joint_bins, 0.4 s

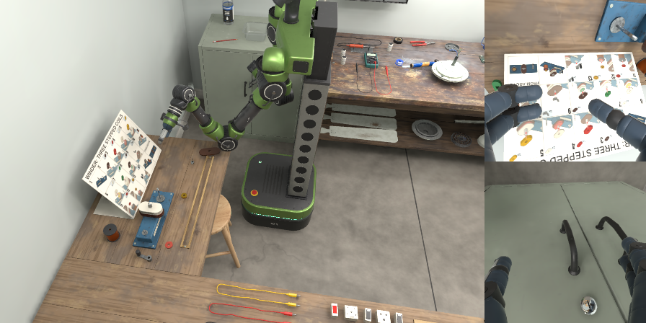R joints 53 -16 109 -38 -94 -52, 216 -531 598, 17 -37 -91, 98 12 13, 126, tips 0 -75 146, 12 74 147, -12 74 147. L joints 16 27 128 -46 -105 -130, 541 444 999, 42 23 -88, -4 97 23, 48, tips 0 33 130, 12 -32 130, -12 -32 131. Torso joints 458. Base. Camera -20 1511 2175, 12 -64 -76, -99 -17 -1

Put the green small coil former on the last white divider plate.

128 128 128 128 128 128 255 128 128 128 128 128 128 128 128 128 92 134 113 118 118 162 98 128 128 128 128 128 128 128 128 128 128 128 128 128
